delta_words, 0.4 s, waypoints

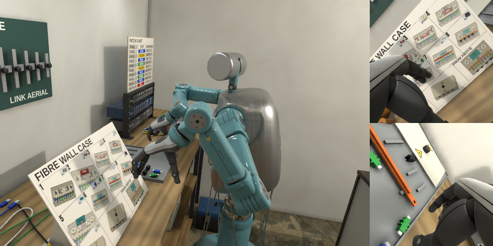R -105 502 1261, -5 97 25, -100 -6 1, 31, tips 15 15 124, 15 79 125, 6 43 74. L -49 375 664, 0 100 0, 98 0 -22, 96, tips 15 12 123, 21 -106 124, 4 -106 125. Base. Camera 574, 2 30 95, 100 -8 0

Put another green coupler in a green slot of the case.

R left 1 down 19 near 8 tipaway 0 open 1t500500500i500500500m500500500 L right 1 up 1 tipaway 0
